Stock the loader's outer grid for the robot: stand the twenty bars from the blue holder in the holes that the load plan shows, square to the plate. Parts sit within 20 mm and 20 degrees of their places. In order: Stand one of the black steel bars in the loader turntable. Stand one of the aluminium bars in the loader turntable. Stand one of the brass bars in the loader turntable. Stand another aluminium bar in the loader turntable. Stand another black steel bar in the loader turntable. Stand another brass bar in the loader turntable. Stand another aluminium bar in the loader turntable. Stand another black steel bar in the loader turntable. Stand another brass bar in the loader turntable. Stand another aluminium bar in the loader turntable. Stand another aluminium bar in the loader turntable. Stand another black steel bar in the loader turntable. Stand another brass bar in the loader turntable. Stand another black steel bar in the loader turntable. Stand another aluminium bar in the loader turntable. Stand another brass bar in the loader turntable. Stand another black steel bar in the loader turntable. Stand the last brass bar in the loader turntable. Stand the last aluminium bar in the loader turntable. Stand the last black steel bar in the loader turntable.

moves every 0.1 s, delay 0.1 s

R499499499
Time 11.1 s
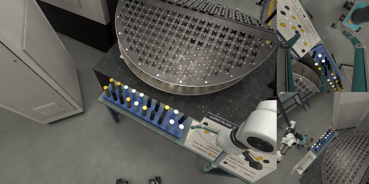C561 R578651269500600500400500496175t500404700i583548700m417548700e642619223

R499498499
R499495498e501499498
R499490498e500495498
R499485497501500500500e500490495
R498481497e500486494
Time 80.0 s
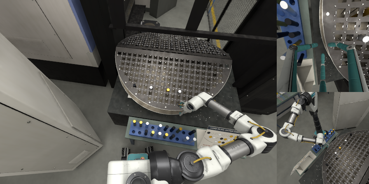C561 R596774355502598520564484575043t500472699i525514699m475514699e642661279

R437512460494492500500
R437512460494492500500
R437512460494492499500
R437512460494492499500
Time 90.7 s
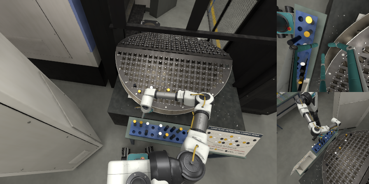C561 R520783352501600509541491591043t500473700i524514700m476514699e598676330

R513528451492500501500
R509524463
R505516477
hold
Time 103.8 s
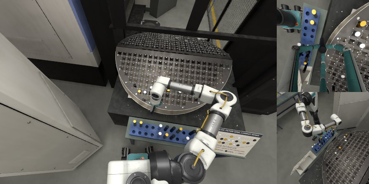C561 R534750358501600504541496591020t500482698i513509699m487509699e613657323

R520475567504500499500
R519479567
R517486567503500499500
R514495563
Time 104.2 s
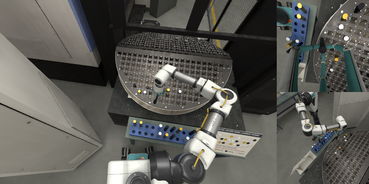C561 R541743380502600507541493591020t500482698i513509699m487509699e611654324

R510502552
R507504539502500500500
R504502523
hold
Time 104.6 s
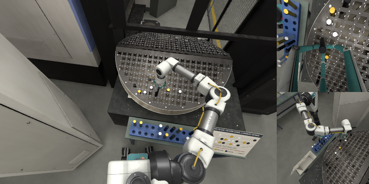C561 R545745396502600508541492591020t500482698i513509699m487509699e605655328

hold
hold
Rt500540482i450467465m551470466
hold
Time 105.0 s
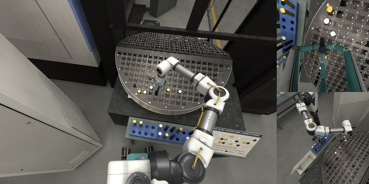C561 R545745398502600509541491591020t500482698i513509699m487509699e605655329

hold
hold
R498496498
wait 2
R498499499
R498502501499500500500
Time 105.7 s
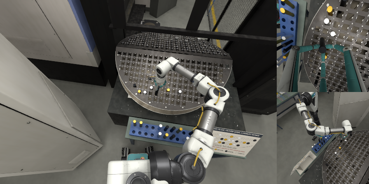C561 R545745398502600509541491591020t500482698i513509699m487509699e605655329

R499504502
R499504503
R500501505
R500500505502500499500
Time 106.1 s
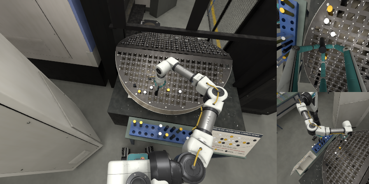C561 R545747399502600508541492591020t500482698i513509699m487509699e603657329

R499503500506500499500
R498511492511500498500
R497524485516501497500
R496536482518500497500
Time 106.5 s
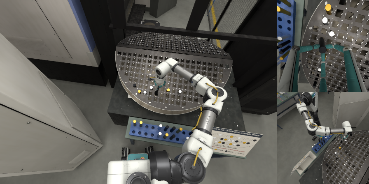C561 R545749400503599512541487590020t500482698i513509699m487509699e604657329

R496547485519500497500e509516492
R496553490517500498500e502520496
R497551497513500499500
R498545503
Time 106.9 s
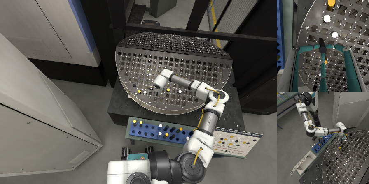C561 R545764397507595531541469586020t500482698i513509699m487509699e607662327

R499534505
R500523505
R500512502
hold
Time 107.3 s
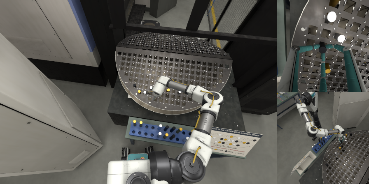C561 R545777399507593536541464584020t500482698i513509699m487509699e605668327

Rt500539483i449468464m551469465
R498497498
hold
hold
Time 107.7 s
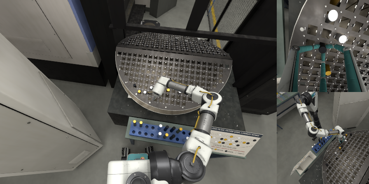C561 R545779400507593537540464584020t500482698i513509699m487509699e604669327

R499499498t500520493i472482486m528483486
Rt500499500i500500501m500500501
Ri501500500m499500500
R498496497t500499500i501501500m499501500
R498482493t500499500i501500499m499501499
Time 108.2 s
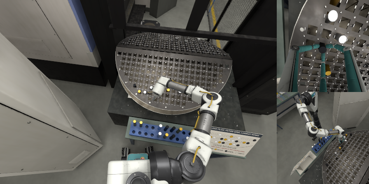C561 R545779400506593537540464584025t500479698i515510700m485510700e604669328

R495468485499500500500t500498500i501501499m499501499
R487466470496500500500t500492500i509504499m492504499
R478475455493500501500t500493501i508504500m491504500
R470493445490500501500t500496501m493502501
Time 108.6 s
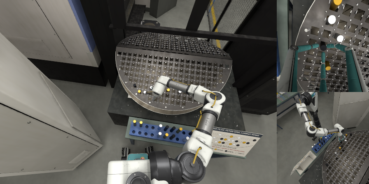C561 R543771395506593535540465585037t500474699i520513699m480513699e607666327

R466507442489500501500m498500501
R464516441488500501500
R463520440488500502500e486513507
R463522440488500502500
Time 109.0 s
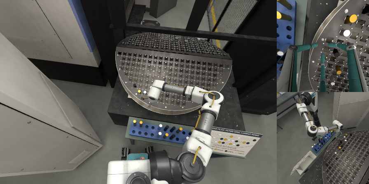C561 R532773376505597524541476588043t500472699i524514699m476514700e605667328

R463523440488500502500
R463524441488500502500
R464526442488500502500
R465528444488500502500
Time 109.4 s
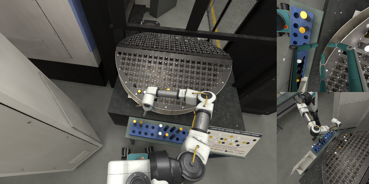C561 R521781357503599512541488590043t500472699i524514699m476514700e599672331

R468530448489500502500
R474528457
R481523468496500501500
R488515481
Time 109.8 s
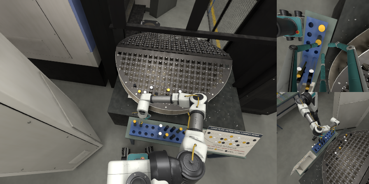C561 R512790341501600501541499591043t500472699i524514699m476514700e592681332

hold
R497502496
hold
hold
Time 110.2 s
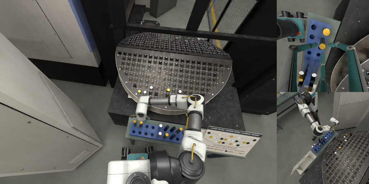C561 R509793337500600500541500591043t500472699i524514699m476514700e590684332

hold
hold
hold
hold
R500500500
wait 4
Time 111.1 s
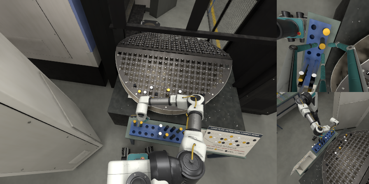C561 R510794338500600500541500591043t500472699i524514699m476514700e590684332

R499508499t500505500i497497500m504497500
R499517499499500500500
R499523498t500505500i497498500m504497500
R499522499t500505500i496498500m505498500
R499515499t500505500m505498500
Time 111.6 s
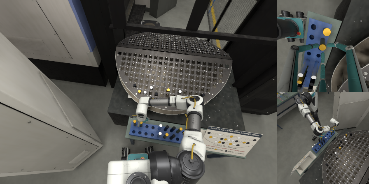C561 R510798338500600499541500591034t500477699i521512699m480511700e589686331

Rt500505500i497498500m505498500
Rt500499500i497498501m504497500
Ri497498501m500499500
Rt500503499i499500499m502499499
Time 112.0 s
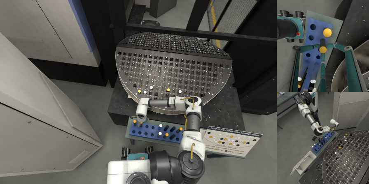C561 R510802337500600499541501591026t500481700i518510699m484510700e588688331

Rt500521493i481489491m521489491
Rt500536485i463479480m540478479
Rt500532487i463478481
R499496499i464477481m538477480
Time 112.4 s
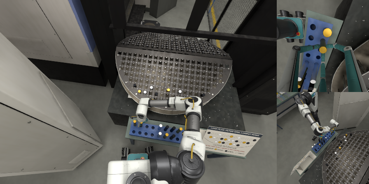C561 R510802337500600499541501591022t500484698i515510699m486509699e588688331

R499481499
R499464499
R498444499t500533486i458474477m542474476
R500430499t500537483i454472472m547471471
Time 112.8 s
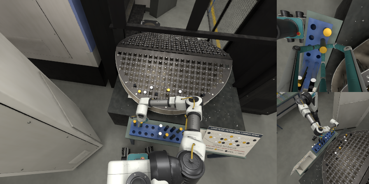C561 R510799337500600499541501591021t500484698i516509699m486509699e589687331

R503425503t500541480i449469467m551469466e518458505
R509426509501500500500e521459501
R518433517e526460496
R527440525502500499500e531463491
